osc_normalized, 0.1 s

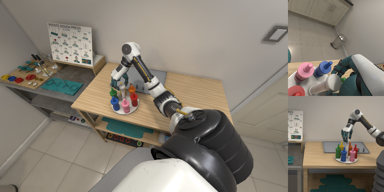R 483 -287 174, 1 1 -100, 19 98 1, 36, tips 15 17 124, 24 69 126, 6 68 126, -10 40 66, -22 39 59. Base. Head -44 50. Camera 53 -58 648, 45 -45 -77, -70 -72 1

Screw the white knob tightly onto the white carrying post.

[0.000, 0.000, 0.000, 0.000, 0.000, 0.000, 0.58, 0.001, 0.029, -0.003, -0.002, -0.016, -0.005, 0.000, 0.010, -0.006, 0.000, 0.000, 0.000, -0.001, -0.001, -0.007, 0.000, 0.000, 0.000, 0.000, 0.000]
